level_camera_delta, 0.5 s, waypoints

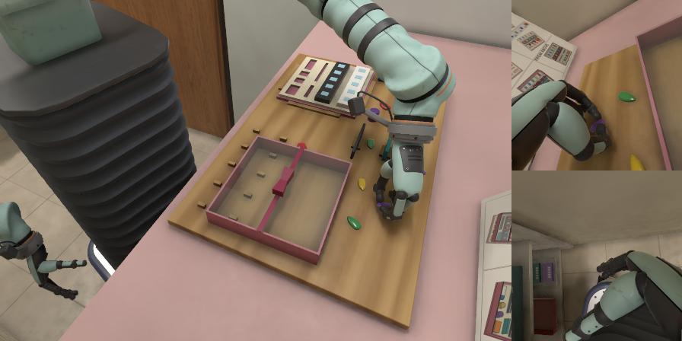R -427 704 311, 88 47 -3, -44 80 -41, 81, tips 13 -10 103, 18 89 104, 3 90 105. L 191 428 304, -19 98 -1, -10 0 99, 2, tips 14 -28 91, 16 -47 91, 5 -38 52. Base. Camera 1255, -2 74 67, 100 2 0

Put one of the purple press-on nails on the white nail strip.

R500500500t500500500i500500500m500500500 L500484502500501500499t501493496i501505497m500500500 B500500500
